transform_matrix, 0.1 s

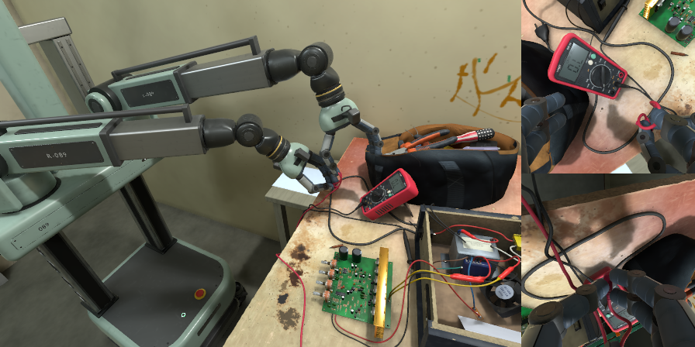R 701 236 827, 61 35 -71, -8 92 38, 0, tips 0 -8 145, 12 9 147, -12 9 147. L 757 263 892, 37 -5 -93, -63 -75 -21, 88, tips 0 53 145, 12 -52 147, -12 -52 146. Camera 933 -313 1288, -52 64 -56, 83 53 -17
right matrix: -0.787 -0.077 0.612 0.701 0.179 0.921 0.347 0.236 -0.590 0.383 -0.711 0.827; gripper: 0.000; thumb: 0.000 -0.008 0.145; index: 0.012 0.009 0.147; middle: -0.012 0.009 0.147
left matrix: 0.680 -0.634 0.369 0.757 -0.665 -0.745 -0.054 0.263 0.309 -0.208 -0.928 0.892; gripper: 0.088; thumb: 0.000 0.053 0.145; index: 0.012 -0.052 0.147; middle: -0.012 -0.052 0.146

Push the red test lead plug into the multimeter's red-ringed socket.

right matrix: -0.786 0.216 0.580 0.714 0.497 0.778 0.383 0.228 -0.368 0.589 -0.719 0.832; thumb: 0.000 0.017 0.130; index: 0.012 -0.012 0.137; middle: -0.012 -0.012 0.137
left matrix: 0.820 -0.375 0.432 0.774 -0.407 -0.913 -0.021 0.264 0.402 -0.158 -0.902 0.891; gripper: 0.089; index: 0.012 -0.052 0.146
